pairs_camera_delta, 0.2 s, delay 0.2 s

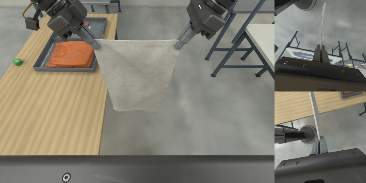R 127 -145 412, -43 48 77, -1 -85 53, 3. L -127 -145 411, 48 46 74, 0 -85 53, 3. Base. Head 0 58. Camera 820, 0 -53 -85

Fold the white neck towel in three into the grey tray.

R: position x=-2 y=+0 z=+0 rotation rx=+0.0 ry=+0.1 rz=+0.1 grip=-3 | L: position x=-1 y=+0 z=+0 rotation rx=+0.0 ry=+0.1 rz=+0.1 grip=-3 | base forward=+0 left=+0 turn_left=-7.0
